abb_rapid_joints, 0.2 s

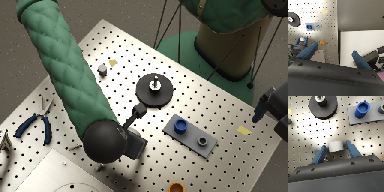R joints 101 -4 -98 76 -51 101 -121, 645 278 901, -48 -18 -86, -35 94 0, 64. L joints 10 117 15 110 124 -102 25, 525 552 1194, 0 0 -100, 0 100 0, 110. Torso joints 480. Camera 953 623 1929, -35 -35 -87, -76 64 5
T_ROB_R: MoveAbsJ [101.0,-3.7,-97.8,75.8,-51.3,100.5,-121.3], vmax, fine, tool0;
T_ROB_R: g_MoveTo 63.8;
T_ROB_L: MoveAbsJ [9.5,116.6,15.0,110.0,123.7,-102.1,25.1], vmax, fine, tool0;
T_ROB_L: g_MoveTo 110.0;
Set_torso [480.0];

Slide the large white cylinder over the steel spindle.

T_ROB_R: MoveAbsJ [101.0,-3.7,-97.8,75.8,-51.3,100.6,-121.2], vmax, fine, tool0;
T_ROB_R: g_MoveTo 23.8;
